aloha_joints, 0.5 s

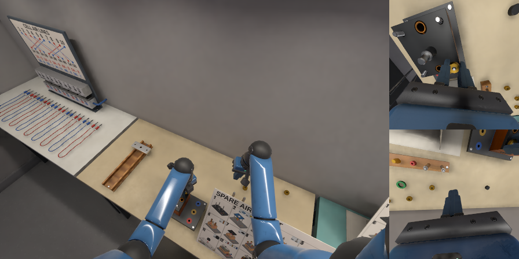R joints 10 6 107 12 -108 10, 478 -238 1018, 10 19 -98, 26 94 21, 0. L joints -30 15 80 0 -95 -121, 469 -6 930, 0 0 -100, 49 -87 0, 22. Torso joints 841. Base. Camera 109 -8 1765, 67 -7 -74, -11 -99 0
[-0.519, 0.256, 1.400, -0.004, -1.654, -2.114, 0.24, 0.168, 0.101, 1.866, 0.212, -1.888, 0.178, 0.00, 0.841, 0.000, 0.000, 0.000]

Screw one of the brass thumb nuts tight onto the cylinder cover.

[-0.519, 0.252, 1.404, -0.001, -1.652, -2.889, 0.36, 0.168, 0.101, 1.867, 0.212, -1.888, 0.178, 0.00, 0.841, 0.000, 0.000, 0.000]
